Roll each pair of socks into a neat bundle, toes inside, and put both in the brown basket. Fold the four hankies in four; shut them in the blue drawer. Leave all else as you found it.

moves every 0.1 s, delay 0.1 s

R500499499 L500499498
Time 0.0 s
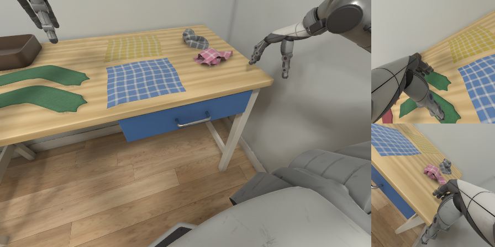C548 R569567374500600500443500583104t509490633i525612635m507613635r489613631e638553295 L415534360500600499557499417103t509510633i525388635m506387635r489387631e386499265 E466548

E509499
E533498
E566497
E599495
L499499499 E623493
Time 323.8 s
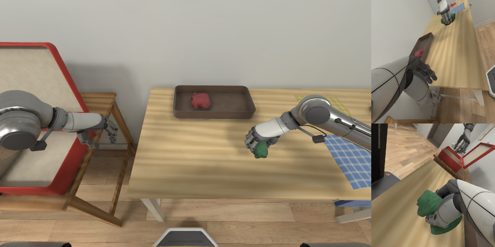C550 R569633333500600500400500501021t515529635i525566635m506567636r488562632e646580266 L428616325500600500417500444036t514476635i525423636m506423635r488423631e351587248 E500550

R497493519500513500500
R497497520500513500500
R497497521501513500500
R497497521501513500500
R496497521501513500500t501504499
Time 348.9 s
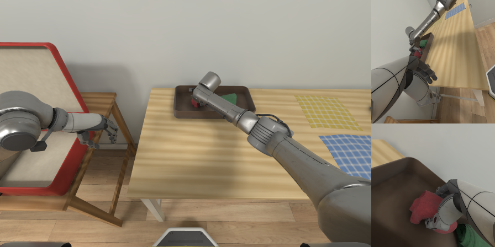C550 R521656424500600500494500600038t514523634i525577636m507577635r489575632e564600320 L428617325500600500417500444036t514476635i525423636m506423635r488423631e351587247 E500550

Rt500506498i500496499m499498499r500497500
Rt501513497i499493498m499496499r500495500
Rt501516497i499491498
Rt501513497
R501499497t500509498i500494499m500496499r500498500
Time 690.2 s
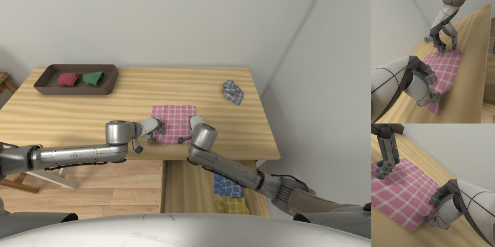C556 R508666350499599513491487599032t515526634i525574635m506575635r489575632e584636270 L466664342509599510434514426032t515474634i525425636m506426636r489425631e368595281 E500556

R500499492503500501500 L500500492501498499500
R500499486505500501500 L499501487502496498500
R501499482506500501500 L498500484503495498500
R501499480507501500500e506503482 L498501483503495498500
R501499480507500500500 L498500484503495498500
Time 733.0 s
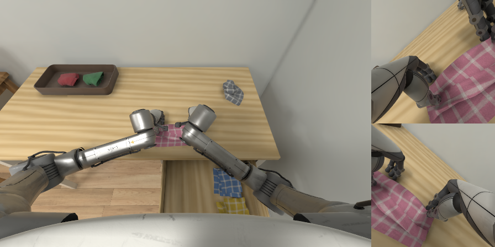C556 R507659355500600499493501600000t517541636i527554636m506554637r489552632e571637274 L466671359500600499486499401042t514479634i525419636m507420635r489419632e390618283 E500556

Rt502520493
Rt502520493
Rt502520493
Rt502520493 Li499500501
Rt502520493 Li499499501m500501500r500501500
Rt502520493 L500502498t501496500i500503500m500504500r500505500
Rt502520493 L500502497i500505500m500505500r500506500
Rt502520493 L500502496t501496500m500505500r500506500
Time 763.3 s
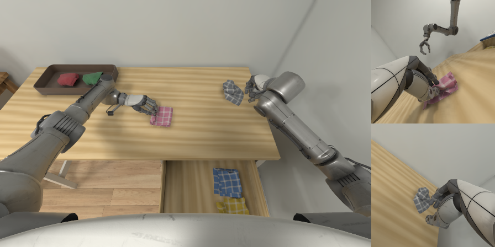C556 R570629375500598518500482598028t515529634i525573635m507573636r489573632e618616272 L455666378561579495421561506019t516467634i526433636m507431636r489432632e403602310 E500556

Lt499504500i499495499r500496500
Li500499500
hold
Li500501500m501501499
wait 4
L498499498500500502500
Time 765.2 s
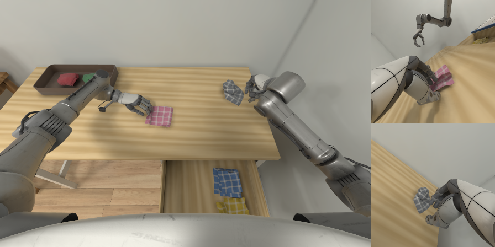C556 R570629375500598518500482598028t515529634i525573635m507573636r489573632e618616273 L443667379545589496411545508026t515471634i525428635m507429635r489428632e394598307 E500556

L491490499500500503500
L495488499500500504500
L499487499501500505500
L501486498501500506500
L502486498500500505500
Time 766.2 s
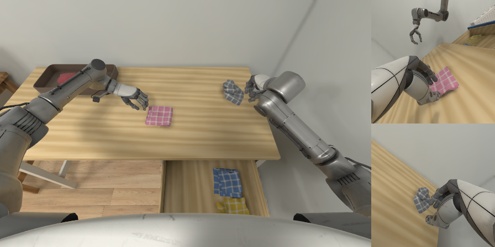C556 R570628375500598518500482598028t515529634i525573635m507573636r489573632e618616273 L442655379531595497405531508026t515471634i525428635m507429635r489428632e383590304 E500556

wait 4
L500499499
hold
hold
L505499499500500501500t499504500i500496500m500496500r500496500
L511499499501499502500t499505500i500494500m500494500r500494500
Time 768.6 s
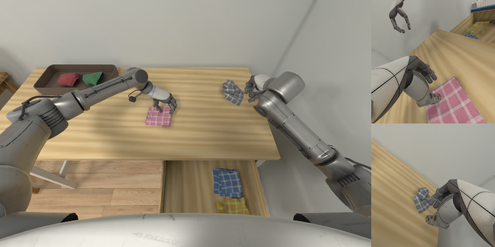C556 R570629375500598518500482598028t515529634i525573635m507573636r489573632e618616273 L474662377505600500400505507036t514476634i525423635m507423635r489422632e397592313 E500556

L504510498
L500505498501499501500
hold
L499499499
hold
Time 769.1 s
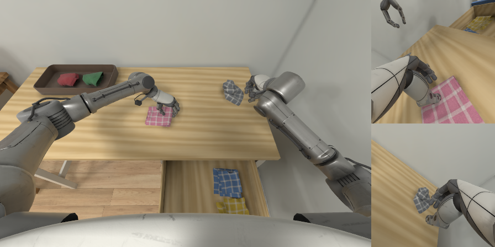C556 R570629375500598518500482598028t515529634i525573635m507573636r489573632e618616272 L476666376502600500400502506036t514476634i525423635m507423635r489422632e399593313 E500556

L500500499
L501502499
L501505499500501499500
L501507499
L501507499
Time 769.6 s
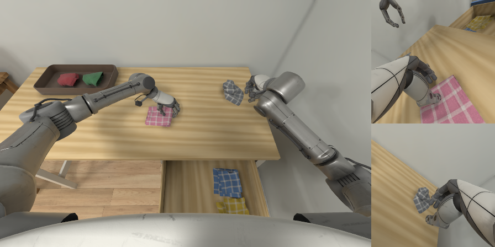C556 R570629375500598518500482598028t515529634i525573635m507573636r489573632e618616272 L477668377503600500400503507036t514476634i525423635m507423635r489422632e400595313 E500556

hold
L500500499
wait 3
L500501498
L500502498
L499502499
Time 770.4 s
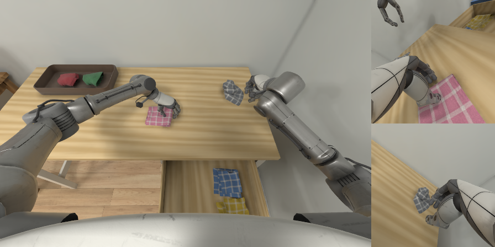C556 R570629375500598518500482598028t515529634i525573635m507573636r489573632e618616272 L477670376503600500400503507036t514476634i525423635m507423635r489422632e401596313 E500556

L499502499
L500502499
L500503499
hold
L499502499
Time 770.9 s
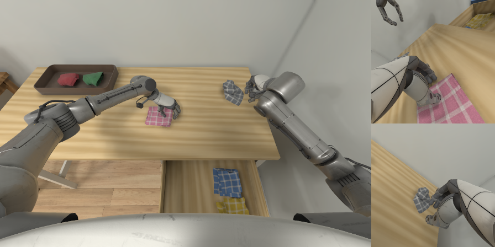C556 R570629375500598518500482598028t515529634i525573635m507573636r489573632e618616273 L477671377503600500400503507036t514476634i525423635m507423635r489422632e402596314 E500556

hold
Lt500501500
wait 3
Lt500500501i500501500m500501500r500502500
Lt500497500i500504500m500504500r500506500
L498502499t501496500
L497502499t501496500i500504500m500504500r500506500
L497502499t501496500i500504500m500504500r500506500
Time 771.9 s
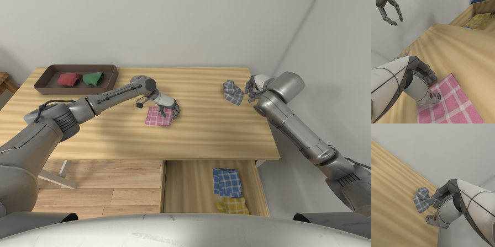C556 R570629375500598518500482598028t515529634i525573635m507573636r489573632e618616273 L476671377502600500400502507031t515473634i525426635m507426635r489427632e401596314 E500556

L497502499i500504500m500504500r500506500
L497502498t501497500i500504500m500504500r500506500
L497502498t500497500i500504500m500504500r500506500
L497502499t500497500i500504500m500504500r500506500
L497502498t500497500i500504500m500504500r500506500
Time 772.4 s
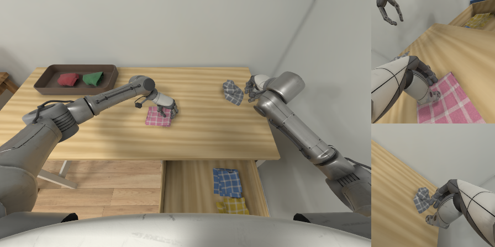C556 R570629375500598518500482598028t515529634i525573635m507573636r489573632e618616273 L475671377503600500400503507020t515469634i525432635m507432635r489437632e401596313 E500556

L497502498499500500500t500497500i500504500m500504500r500506500
L496502498t500497500i500505500m500505500r500506500
Lt500497500i500505500m500505500r500506499
L497503499t501496501i500505500m499506500r500506499
Li500506500m499506500
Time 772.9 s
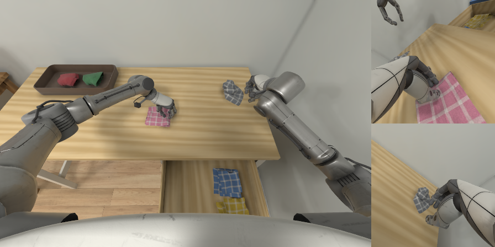C556 R570629375500598518500482598028t515529634i525573635m507573636r489573632e618616273 L474671377503600500400503507012t516466634i525438636m507437636r489446631e400596313 E500556

Lt501495500i500506499m500502499
Lt501493500i500507500
Lt501492499i500506499
Lt500498499i499506499
Lt501493498i499504499m500502500r500499500
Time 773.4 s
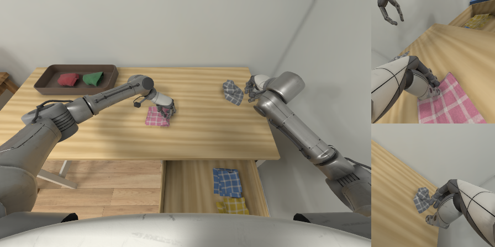C556 R570629375500598518500482598028t515529634i525573635m507573636r489573632e618616273 L474670377503600500400503507003t516461635i526444636m507439635r489449631e400595313 E500556

Lt501488496i498506497m499504499
Lt502483495i498508497m499505499
Lt502484495i498508497
Lt502484495m500502499r500501500
Lt502484495m500502499
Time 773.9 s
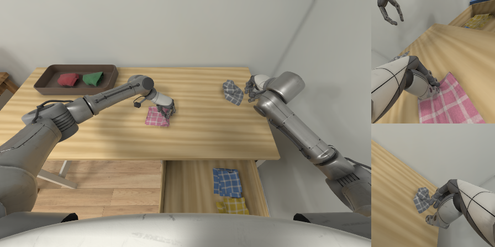C556 R570629375500598518500482598028t515529634i525573635m507573636r489573632e618616273 L474671377503600500400503507000t517458634i525446635m506443634r489448631e400596313 E500556

L499499499t502484495i497508497
L498497498t502484495
L497495497t502484494m500502499
L496488496500500499500t502485494i498510496
L495482496t501485494
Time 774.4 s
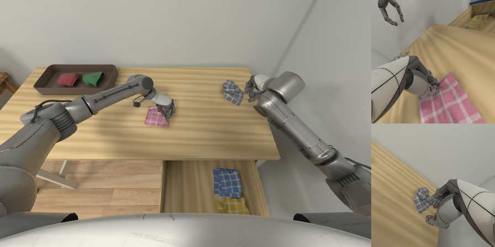C556 R570629375500598518500482598028t515529634i525573635m507573636r489573632e618616272 L473669376503600499400503507000t517457634i525445636m506444634r489449631e398594312 E500556

L494480496500500499500t502485495
L493480496500499498500t502484495
L492480496t502484495m500501500
L490481496500499498500t502484495
L491481496t502484495m500502500
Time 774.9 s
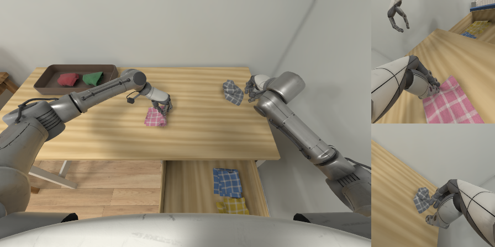C556 R570629375500598518500482598028t515529634i525573635m507573636r489573632e618616272 L470659375505600500400505506000t517457635i525446635m506444634r489449631e391590310 E500556

L491482495500499498500t502484494
L491482494500499497500t502484494i497510496
L492482492499499496500t502484494m500502499
L493482491499499497500t502483494
L494483490500500497500t502483494e488492495
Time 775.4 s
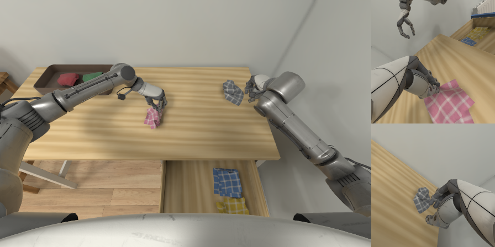C556 R570629375500598518500482598028t515529634i525573635m507573636r489573632e618616273 L466649372511599500401511504000t517457635i525446635m506445634r489449631e383587306 E500556

L495486492500500497500t502483494
L496490493t502483494
Lt502483494
L499498498500500499500t502483494
Lt502483494
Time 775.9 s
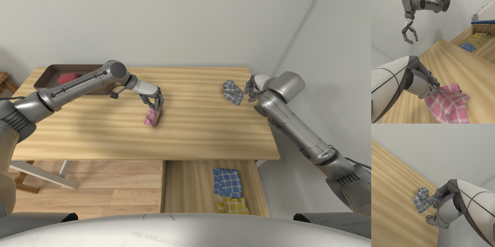C556 R570629375500598518500482598028t515529634i525573635m507573636r489573632e618616273 L464643369514599500401514504000t517457635i525446635m506445634r489449631e379585304 E500556

Lt502483494
Lt502483494
Lt502483494
Lt502483494
L503500500500500501500t502483494
L506501501t502483494
L509502502500500502500t502483494
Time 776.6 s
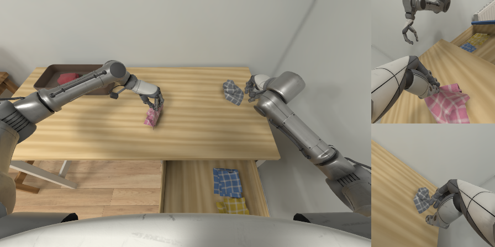C556 R570629375500598518500482598028t515529634i525573635m507573636r489573632e618616273 L465644370514599500401514504000t517457635i525446635m506445634r489449631e380585305 E500556

L512503502500500503500t502483494
L513503503500500503500t502483494
L512504503500500503500t502483494
L511506502500500503500t502483494
L511506503501500503500t502483494
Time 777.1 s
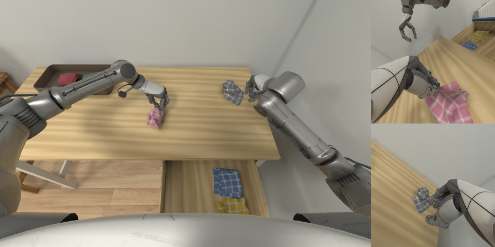C556 R570629375500598518500482598028t515529634i525573635m507573636r489573632e618616273 L470646371508600499400509504000t517457635i525446635m506445634r489449631e386586310 E500556

L511507503501500503500t502483494
L510508502501501503500t502483494
L509508501500501503500t502483494
L508509502500500503500t502483494
L507510502501500502500t502483494
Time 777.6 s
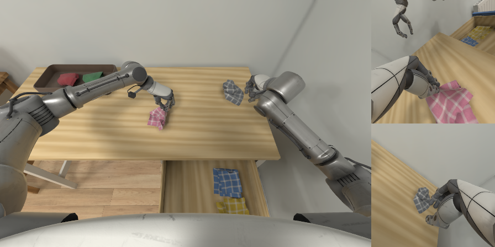C556 R570629375500598518500482598028t515529634i525573635m507573636r489573632e618616273 L476651373503600499400503505000t517457635i525446635m506445634r489449631e393588313 E500556

L508509502501501502500t502483494
L506510502500501502500t502483494
L507511502500501502500t502483494
L505511502501500502500t502483494
L505510501501500502500t502483494
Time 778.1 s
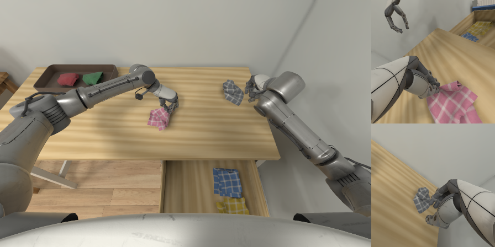C556 R570629375500598518500482598028t515529634i525573635m507573636r489573632e618616273 L480657375499600499400499506000t517457635i525446635m506445634r489449631e399590315 E500556

L504511501t502483494
L504512501500501501500t502483494
L503513500t502483494
L502512500t502483494
L502509500t502483494
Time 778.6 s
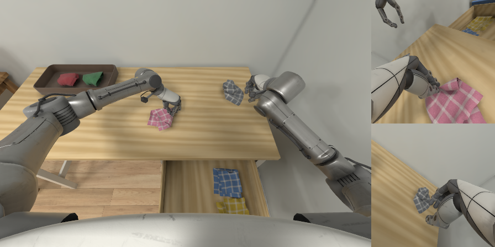C556 R570629375500598518500482598028t515529634i525573635m507573636r489573632e618616273 L482664376497600499400497507000t517457635i525446635m506445634r489449631e404593316 E500556

L501506500t502484494
Lt502484494
Lt502483494
Lt502483494
Lt502483494
Lt502484494r500499500
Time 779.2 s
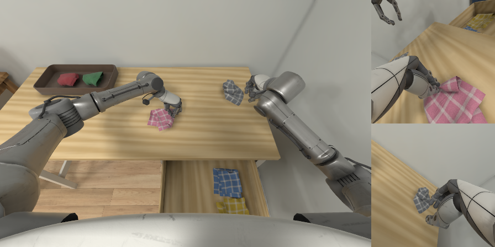C556 R570629375500598518500482598028t515529634i525573635m507573636r489573632e618616273 L482667376497600500400497507000t517457635i525446635m506445634r489449631e405594316 E500556

Lt501490496i499504498m500498500r500495501
Lt499502499i500491502m500491501r500491500
Lt498510499i500485500m500486501r500483500
Lt498511500i500483501m500488501r500485500
Li500488498
Li500495499
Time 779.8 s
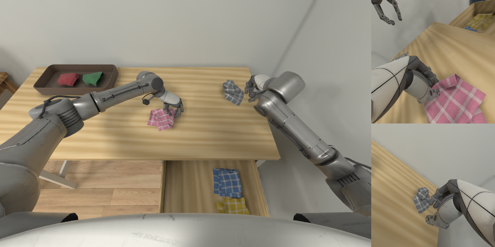C556 R570629375500598518500482598028t515529634i525573635m507573636r489573632e618616273 L482667376497600500400497507020t516468634i525431636m506431635r489431631e405594316 E500556

Lt500501500
hold
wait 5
L499496498501499500500
L497492498
L494489498500499499500
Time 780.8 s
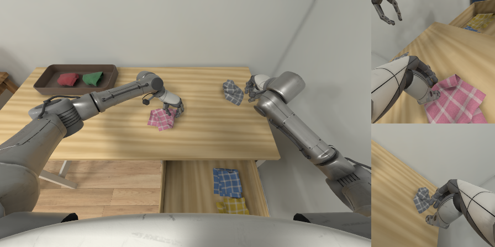C556 R570629375500598518500482598028t515529634i525573635m507573636r489573632e618616272 L482666376496600500400496506022t515468634i525430635m506431635r489430631e403593316 E500556

L492487497500498498500e490493499
L489489496500496498500
L486491497500495499500
L484494497500495499500
L484496497500495499500
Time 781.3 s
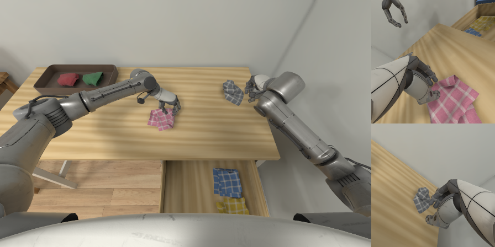C556 R570629375500598518500482598028t515529634i525573635m507573636r489573632e618616272 L477661375499600500400499500022t515468634i525430635m506431635r489430631e395591313 E500556

L484498496500495499500
L484499497500495499500
L485503497500495500500
L486507497500495500500
L489507498500496500500
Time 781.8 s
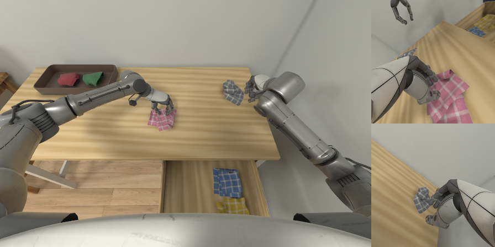C556 R570629375500598518500482598028t515529634i525573635m507573636r489573632e618616273 L468661374500600500400500490022t515468634i525430635m506431635r489430631e388592308 E500556

L493505498500498500500
L497503498
hold
hold
L501500499
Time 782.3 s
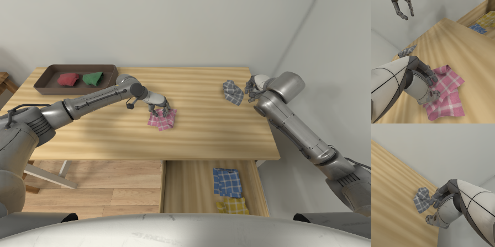C556 R570629375500598518500482598028t515529634i525573635m507573636r489573632e618616273 L466664374500600500401500487022t515468634i525430635m506431635r489430631e387592307 E500556

L501502498
L501505498
L501507498
L501507498
L501506498
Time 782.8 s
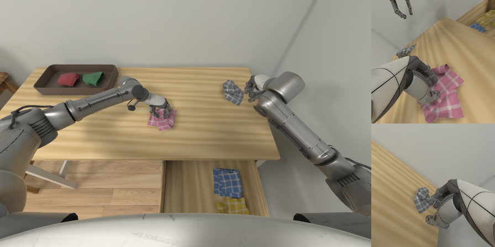C556 R570629375500598518500482598028t515529634i525573635m507573636r489573632e618616273 L466667373500600500401500488022t515468634i525430635m506431635r489430631e389594306 E500556

L501505498
L500504498
hold
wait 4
L500500499
hold
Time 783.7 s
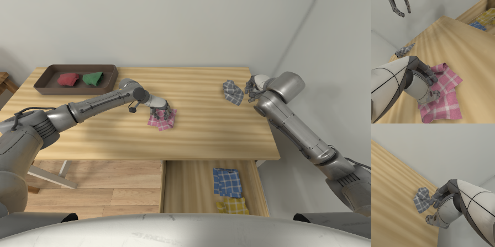C556 R570629375500598518500482598028t515529634i525573635m507573636r489573632e618616273 L467669373500600500401500488022t515468634i525430635m506431635r489430631e389595306 E500556

hold
hold
hold
L500500498
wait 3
L499500500
L499500501500502500500
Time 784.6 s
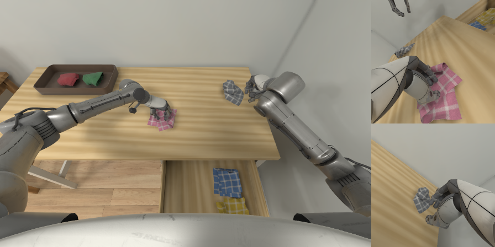C556 R570629375500598518500482598028t515529634i525573635m507573636r489573632e618616273 L467669373500600500401500488022t515468634i525430635m506431635r489430631e389595306 E500556

L498500501500503500500
L497500502500504500500
L497500503500506500500
L496500503500506500500
L496500503500505500500
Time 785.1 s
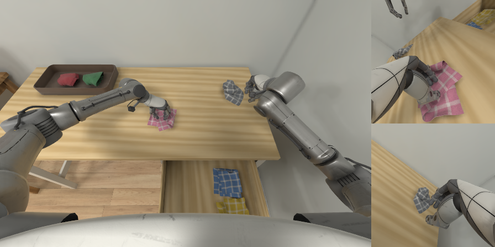C556 R570629375500598518500482598028t515529634i525573635m507573636r489573632e618616273 L466670375500600500400500495022t515468634i525430635m506431635r489430631e392595308 E500556

L497501503500505500500
L497501503500506500500
L497501503500506500500
L497501503500505500500
L497501503500503500500i500501500
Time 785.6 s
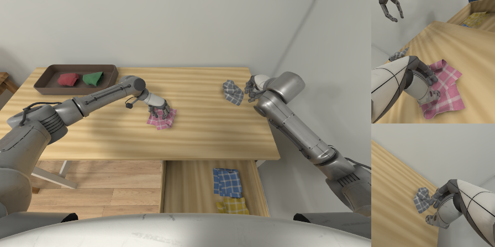C556 R570629375500598518500482598028t515529634i525573635m507573636r489573632e618616273 L464671377500600500400500506021t516468634i525430635m506431635r489430631e395594311 E500556

L498501501500502500500
hold
hold
L499495499t499504501i499498500m500497500r500498500
L498490499500499499500t499508501i499494500m500493500r500494500
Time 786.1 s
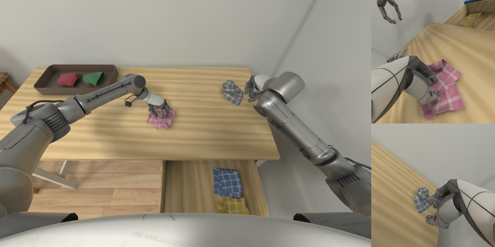C556 R570629375500598518500482598028t515529634i525573635m507573636r489573632e618616273 L463670378500600500400500509021t516468634i525430635m506430635r489430631e395594311 E500556

L497485500500498497500i500494500
L494481500500497495500t499504500m500497500
L491482500500496492500t500501499
L487486502500495488500
L484489505500495486500
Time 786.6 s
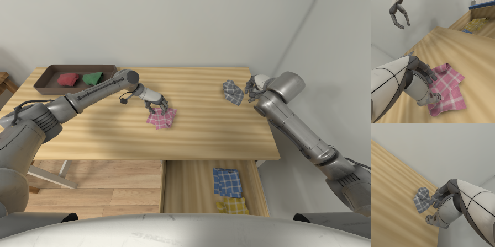C556 R570629375500598518500482598028t515529634i525573635m507573636r489573632e618616273 L461662378510599500401510503034t514475634i525424635m506424635r489424631e389593307 E500556

L480491506500495486500
L479494507500495486500
L481497507500495486500
L483501506501495486500
L484503506502494486500
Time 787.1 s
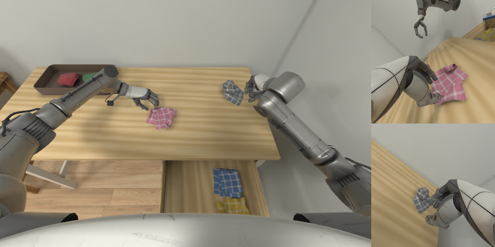C556 R570629375500598518500482598028t515529634i525573635m507573636r489573632e618616273 L452659382536593503407536494034t514475634i525424635m506424635r489424631e387598302 E500556

L484506506501494486500
L485508505501495487500
L488507505501495490500
L493506503501496493500
L497503500501498496500
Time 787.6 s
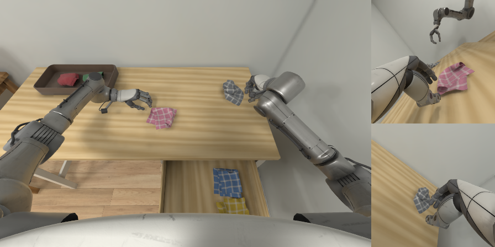C556 R570629375500598518500482598028t515529634i525573635m507573636r489573632e618616272 L445662386556582510419557486034t514475634i525424635m506425635r489424631e391604301 E500556

hold
L500499499
hold
hold
L502500498
L504501497
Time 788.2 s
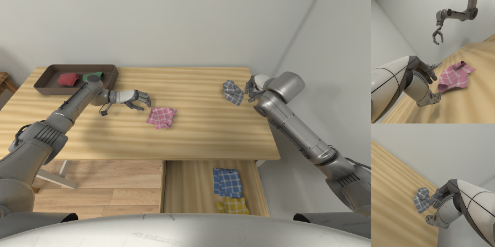C556 R570629375500598518500482598028t515529634i525573635m507573636r489573632e618616273 L445663387558581511420559486034t514475634i525424635m506425635r489424631e392604301 E500556

L506502496
L508502496
L509502496e504500504
L510502497e504500504
L510500499500500500500
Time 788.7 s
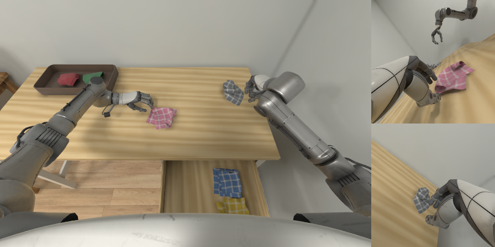C556 R570629375500598518500482598028t515529634i525573635m507573636r489573632e618616273 L448665385558581511420559486034t514475634i525424635m506425635r489424631e392605300 E500556

L511499498
L511498499
L510499499
L511499499
L511499500
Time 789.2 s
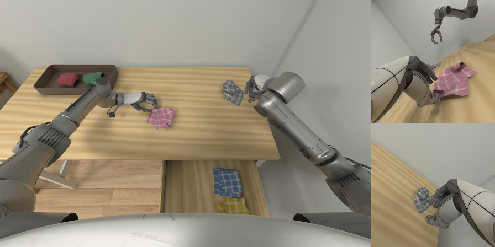C556 R570629375500598518500482598028t515529634i525573635m507573636r489573632e618616273 L454665385558581510420558486034t514475634i525424635m506425635r489424631e394606300 E500556

L510499501
L509499501
L508499500
L506499499
L503499499
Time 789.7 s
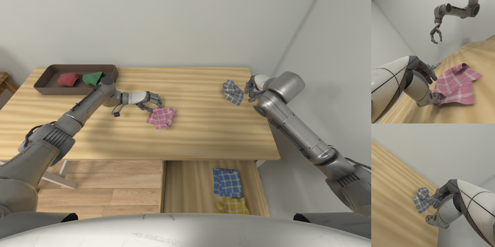C556 R570629375500598518500482598028t515529634i525573635m507573636r489573632e618616273 L459665386558581510420558486034t514475634i525424635m506425635r489424631e396607301 E500556

hold
hold
L499499499t500499500i500502500m500501500r500502500
L498499498t501496500i500505500m500505500r500505500
L498499498r500505500
L497500498t501496500i500505500m500505500r500505500
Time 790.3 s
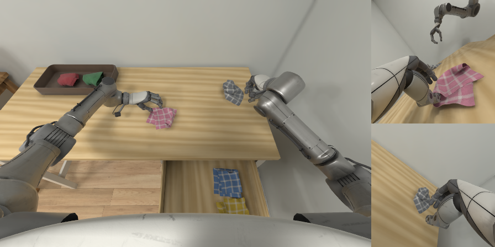C556 R570629375500598518500482598028t515529634i525573635m507573636r489573632e618616272 L459665386558581510420558486029t515473634i525427635m506427635r489427631e396607301 E500556

L497500498t500497500i500505500m500505500r500505500
L497500497i500505500m500505500r500505500
L497499498t500497501i500505500m500505500r500505500
L498499498t500497500i500505500m500505500r500505500
L499499499t501496500i500505500m500505500r500505500
